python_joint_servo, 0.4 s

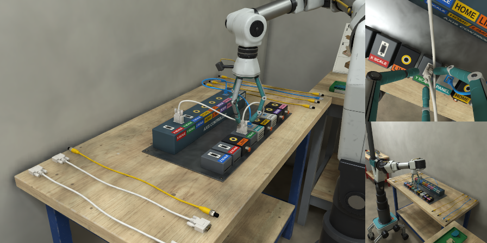R joints 117 59 -123 122 -85 75 -27, 388 -214 100, 0 0 -100, -7 -100 0, 37, tips 0 -22 199, 20 12 200, -26 14 201. Torso joints 369. Base. Camera -15 709 532, 52 -75 -41, -82 -57 0
arm.servo_j([2.039, 1.033, -2.143, 2.132, -1.487, 1.300, -0.478])
arm.gripper.move(0.037)
arm.move_thumb(0.000, -0.022, 0.199)
arm.move_index(0.020, 0.012, 0.200)
arm.move_middle(-0.026, 0.014, 0.201)
torso.move(0.369)
base.move(0.000, 0.000, 0.000)

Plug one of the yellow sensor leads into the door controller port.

arm.servo_j([2.083, 1.038, -2.144, 2.134, -1.450, 1.324, -0.491])
arm.gripper.move(0.033)
arm.move_middle(-0.020, 0.012, 0.200)
